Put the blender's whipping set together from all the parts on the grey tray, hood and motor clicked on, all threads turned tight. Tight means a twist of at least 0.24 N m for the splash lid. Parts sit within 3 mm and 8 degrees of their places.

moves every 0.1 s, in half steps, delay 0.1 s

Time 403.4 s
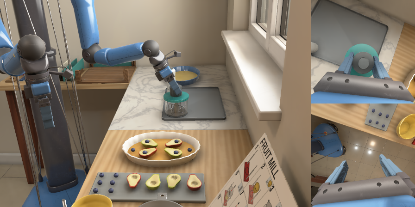C523 R407611482502600499539498408094e356576541 L515638604545589506514500401054e418597635

L500502500
hold
hold
L500510500
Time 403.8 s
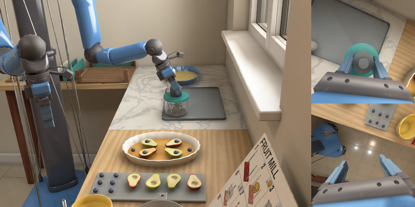C523 R407611482502600499539498408094e356576541 L515638604542590506514500401054e418597634

L500520500
L501528502
L503538501
L503540501
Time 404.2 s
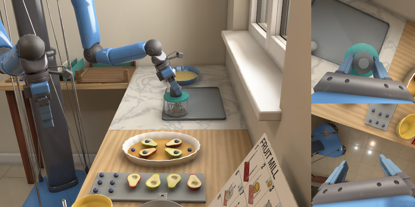C523 R406610483503600499539498408094e356576541 L515639604544590506514500401054e419597634

L503544501
hold
L501542502
L501530502
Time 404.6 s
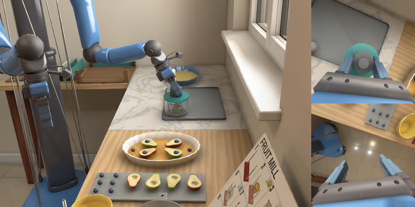C523 R406610483503600499539498408094e356576541 L515639604545589506514499401054e418597634

L500516500
L500506500
L500498500
L500494500
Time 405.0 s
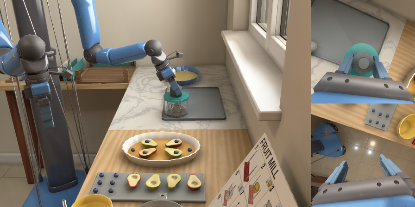C523 R407611482502600499539498408094e357577541 L515639604543590505514499401054e418598634

L500492500
hold
L498492501
hold
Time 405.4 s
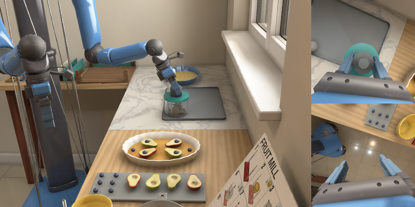C523 R407611482502600499539498408094e357576541 L515638604542591506514500401054e419597634

hold
L500500500
L500504500500500500520
hold
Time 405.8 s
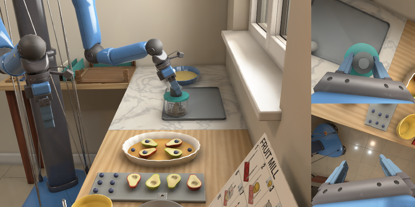C523 R407611482502600499539498408094e357576541 L515638604542591506514500401054e419597634

L498502501
hold
hold
L500500500500500500500
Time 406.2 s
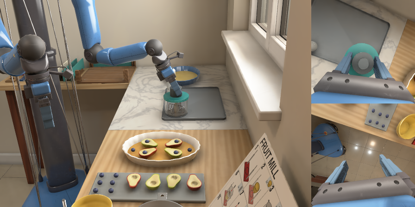C523 R407611482502600499539498408094e356576541 L515639604542590506514500401074e418597634

hold
L497500499
hold
hold
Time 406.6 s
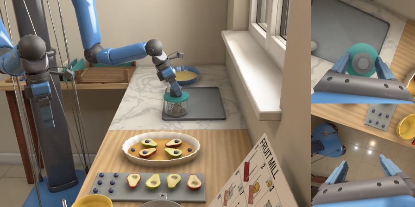C523 R407611482502600499539498408094e356576541 L515639604542590506514500401074e418597634

hold
L488474501500496500500
L476446500500492500500
L466430503500488500500
L463428513500484500500
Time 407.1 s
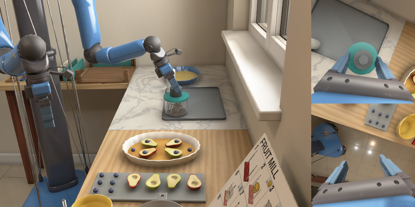C523 R407611482502600499539498408094e357576541 L511631604542590507518499402074e417597635

L471444532501482502500
L482464556501482502495
L492484580500482500500
L497498596500480500500
